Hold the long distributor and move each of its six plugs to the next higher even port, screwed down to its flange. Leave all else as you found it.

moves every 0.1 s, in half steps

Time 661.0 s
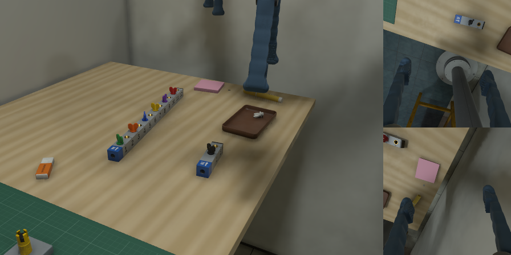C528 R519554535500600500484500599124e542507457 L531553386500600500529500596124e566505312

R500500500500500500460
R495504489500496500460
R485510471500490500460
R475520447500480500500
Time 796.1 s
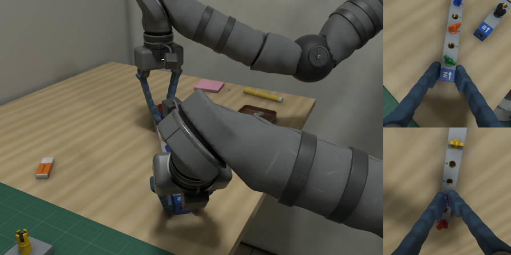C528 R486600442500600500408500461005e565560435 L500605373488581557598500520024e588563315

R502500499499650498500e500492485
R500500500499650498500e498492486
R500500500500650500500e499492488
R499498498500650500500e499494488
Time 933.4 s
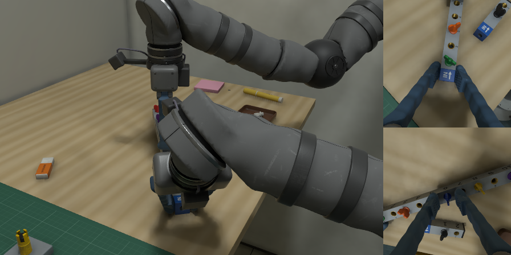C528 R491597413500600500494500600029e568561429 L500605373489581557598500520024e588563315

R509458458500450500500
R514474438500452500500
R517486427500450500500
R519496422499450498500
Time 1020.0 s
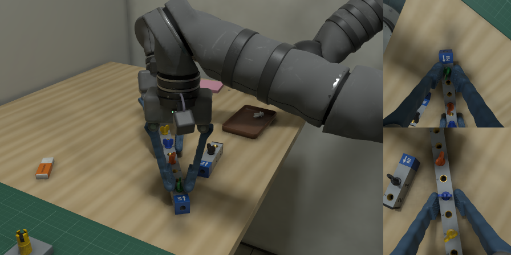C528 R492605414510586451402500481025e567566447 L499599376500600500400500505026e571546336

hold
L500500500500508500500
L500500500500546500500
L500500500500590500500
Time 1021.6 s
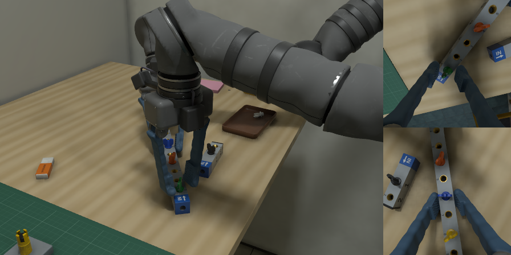C528 R492605414510586451402500481025e567566447 L499599376500600500587500549029e571545335

L500500500500650500500
L500500500500650500500
L500500500500650500500
L500500500500650500500
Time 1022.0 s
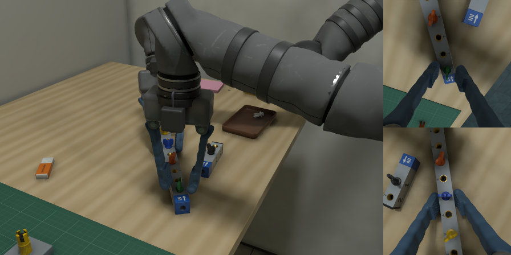C528 R492605414510586451402500481025e567566447 L499599376500600500595500469029e571545335

L500498500500650500500
L500498500500650500500
L500500500500650500500
L500500500500650500500
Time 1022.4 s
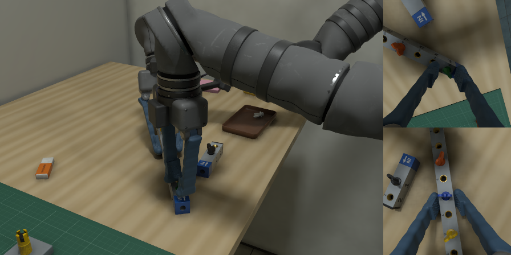C528 R492605414510586451402500481025e567566447 L499599376500600500540500408029e571544335

L500500500500650500500
L500500500501650502500
L500500500501650502500
L500500500500650500500
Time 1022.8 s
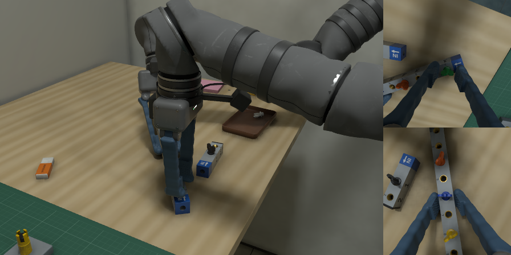C528 R492605414510586451402500481025e567566447 L499599376500600500459500409029e571544334

L500500500500650500500
L500500500500644500500
L500500500500604500500
L500500500500558500500
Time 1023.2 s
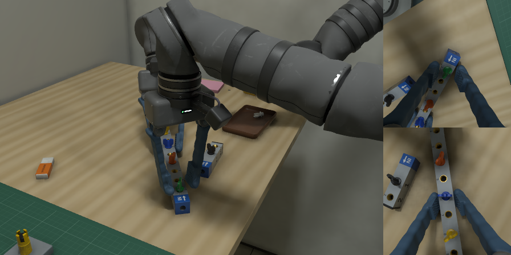C528 R492605414510586451402500481025e567566447 L499599376500600500409500459029e571544334

hold
L500500500500506500471
hold
hold
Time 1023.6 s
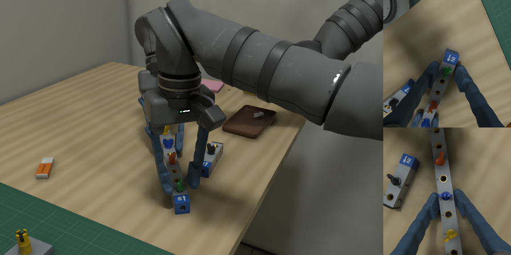C528 R492605414510586451402500481025e567566447 L499599376500600500407500464029e571544334

hold
hold
hold
hold
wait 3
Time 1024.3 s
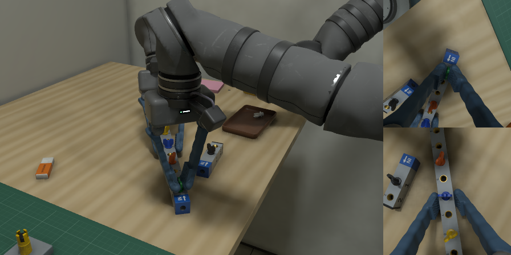C528 R492605414510586451402500481025e567566447 L499599376500600500407500464004e571544334

L500498500500454500500
L500498500500406500500
L500498500500368500500
L500498500500354500500
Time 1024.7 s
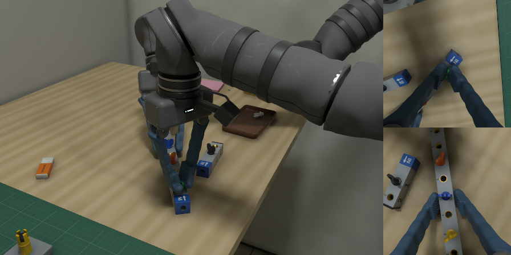C528 R492605414510586451402500481025e567566447 L499599376500600500427500431004e571544334

L500498500500352500500
L500498500500350500500
L500500500500350500500
L500500500500350500500
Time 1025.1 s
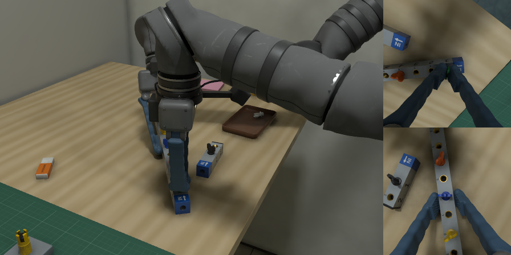C528 R492605414510586451402500481025e567566447 L499599376500600500502500400004e571544334

L500500500500350500500
L500498500500350500500e502506506
L500498500500350500500
L500498500500350500500
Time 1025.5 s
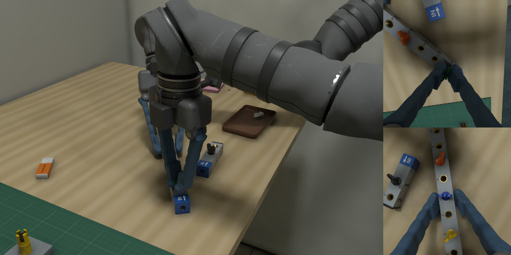C528 R492605414510586451402500481025e567566447 L499599376500600500575500434004e571545335

L500498500500350500500
L500500500500350500500
L500500500500350500500
L500500500500350500500
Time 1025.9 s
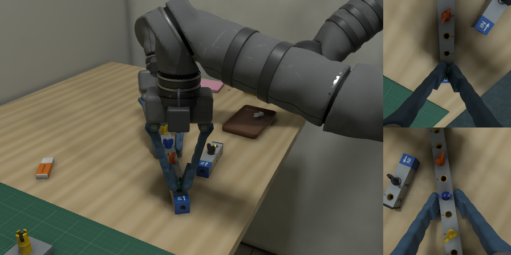C528 R492605414510586451402500481025e567566447 L499599376500600500599500512004e571545335

L500498500500348500500
L500498500500350500500
L500498500500350500500
L500500500500350500500
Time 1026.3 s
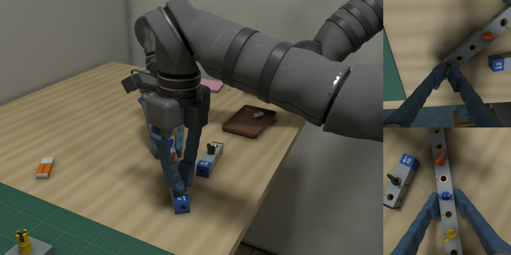C528 R492605414510586451402500481025e567566447 L499599376500600500558500582004e571545335

L500500500500350500500
L500500500500350500500
L500498500500350500500
L500498500500350500500
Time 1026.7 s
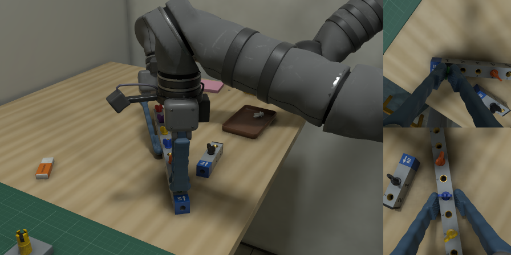C528 R492605414510586451402500481025e567566447 L499599376500600500478500598004e571546336

L500498500500350500500
L500500500500350500500
L500500500500348500500
L500500500500356500523
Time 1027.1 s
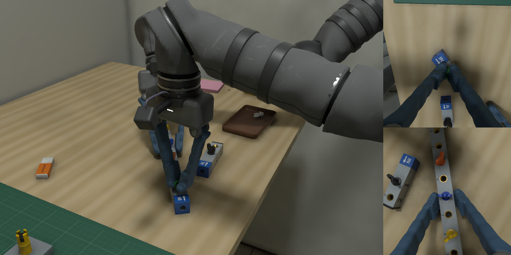C528 R492605414510586451402500481025e567566447 L499599376500600500413500549004e571546336

L500498500500396500500
L500498500500442500500
hold
hold
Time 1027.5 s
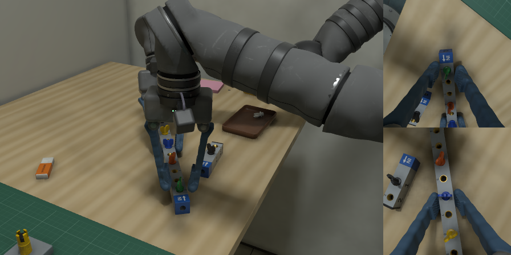C528 R492605414510586451402500481025e567566447 L499599376500600500400500505029e571546336

hold
L500500500500508500500
L500500500500546500500
L500500500500592500500
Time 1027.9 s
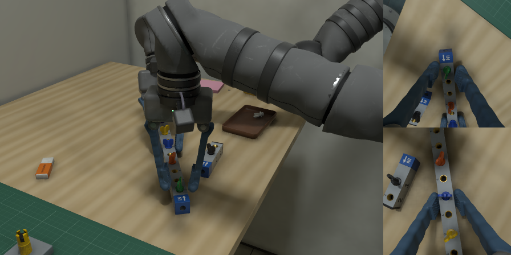C528 R492605414510586451402500481025e567566447 L499599376500600500401500510029e571546336

L500500500500628500500
L500500500500644500500
L500500500500648500500
L500500500500650500500
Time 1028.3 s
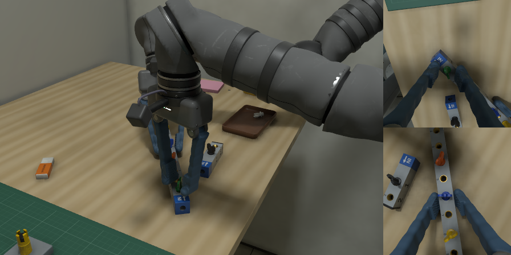C528 R492605414510586451402500481025e567566447 L499599376500600500434500575029e571546336

L500500500500650500500
L500500500500650500500
L500500500500650500500
L500500500500650500500
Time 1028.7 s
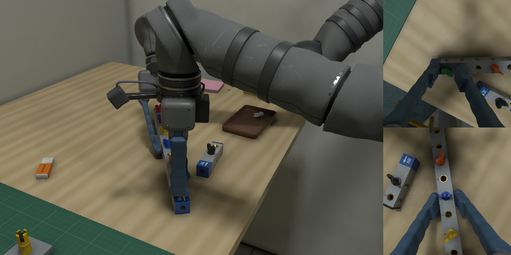C528 R492605414510586451402500481025e567566447 L499599376500600500511500599029e571545335

L500500500500650500500
L500500500500650500500
L500500500500650500500
L500500500500642500500
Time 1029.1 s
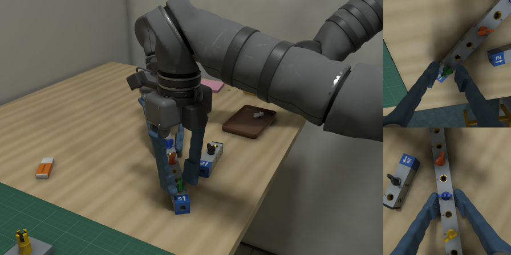C528 R492605414510586451402500481025e567566447 L499599376500600500581500558029e571545335

L500500500500604500500
hold
L500500500500522500500
L499500498500506500471
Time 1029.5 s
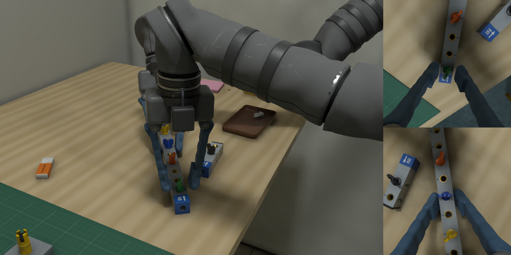C528 R492605414510586451402500481025e567566447 L499599376500600500599500517029e571545335

hold
hold
L500500500
hold
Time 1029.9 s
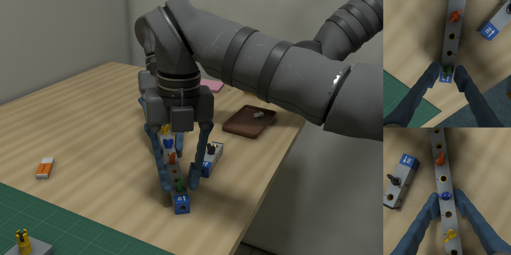C528 R492605414510586451402500481025e567566447 L499599376500600500599500516018e571545335

hold
hold
hold
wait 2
L500500500500456500500
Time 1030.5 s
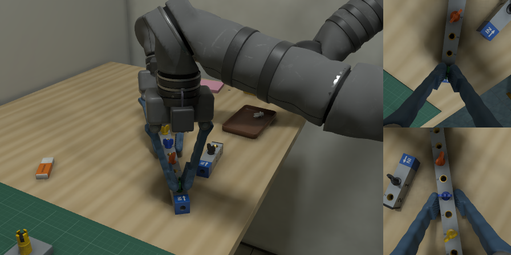C528 R492605414510586451402500481025e567566447 L499599376500600500599500516004e571545335

L500500500500412500500
L500500500500376500500
L500500500500364500500
L500500500500362500500
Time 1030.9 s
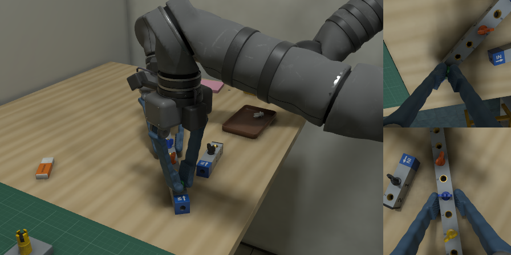C528 R492605414510586451402500481025e567566447 L499599376500600500569500573004e571545335

L500500500500360500500
L500500500500360500500
L500498500500366500500
L500496500500402500500
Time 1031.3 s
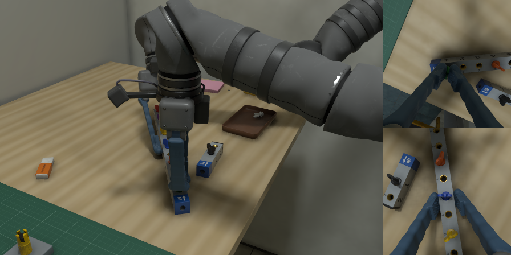C528 R492605414510586451402500481025e567566447 L499599376500600500499500600004e571545335

L500494500
L500494500
L500494500
hold
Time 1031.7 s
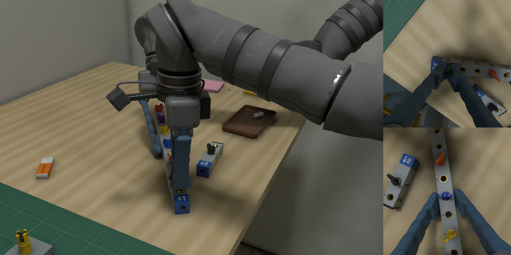C528 R492605414510586451402500481025e567566447 L499598376500600500484500599004e571545335

hold
hold
L497500511
L496500524
L493500535
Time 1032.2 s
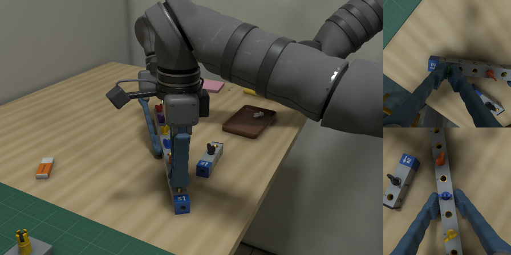C528 R492605414510586451402500481025e567566447 L499598378500600500484500599004e571544336

L492500538
L492500531
L496500522
L498500513
